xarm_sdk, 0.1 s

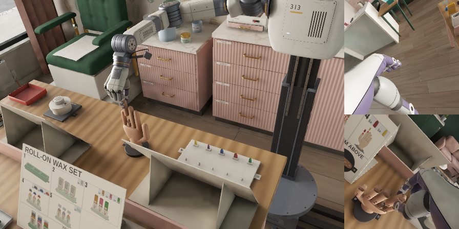R 585 -532 241, 1 0 -100, 99 16 1, 4, tips 15 33 124, 18 59 126, 6 45 63, -10 43 56, -22 42 51. L 449 250 431, 0 0 -100, -94 -34 0, 96, tips 15 12 123, 21 -106 124, 4 -106 125, -13 -107 122, -28 -104 102. Base. Camera 1269 137 913, -65 -43 -62, -50 86 -8
right.set_servo_cartesian([584.8, -531.7, 240.9, 179.6, 0.1, 99.0])
right.set_gripper_position(34)
right.move_thumb(15.4, 33.0, 124.0)
right.move_index(17.7, 59.2, 125.8)
right.move_middle(6.4, 44.6, 62.7)
right.move_ring(-10.0, 43.2, 55.6)
right.move_little(-22.0, 42.2, 51.0)
left.set_servo_cartesian([448.9, 250.5, 430.7, -180.0, 0.1, -69.9])
left.set_gripper_position(850)
left.move_thumb(15.0, 12.0, 123.1)
left.move_index(21.1, -105.6, 124.2)
left.move_middle(4.0, -106.2, 125.3)
left.move_ring(-12.6, -106.9, 121.5)
left.move_little(-28.2, -104.4, 102.2)
base.move(0.0, 0.0, 0.0)

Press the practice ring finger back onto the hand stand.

right.set_servo_cartesian([586.0, -532.6, 240.1, 179.6, 0.0, 99.1])
right.set_gripper_position(0)
right.move_thumb(17.3, 51.7, 116.9)
right.move_index(19.3, 38.7, 116.8)
right.move_middle(6.4, 44.1, 62.9)
right.move_ring(-10.1, 43.4, 55.4)
right.move_little(-21.6, 42.2, 51.1)
left.set_servo_cartesian([449.8, 250.1, 430.5, -180.0, 0.1, -69.9])
base.move(0.0, -0.1, 0.0)
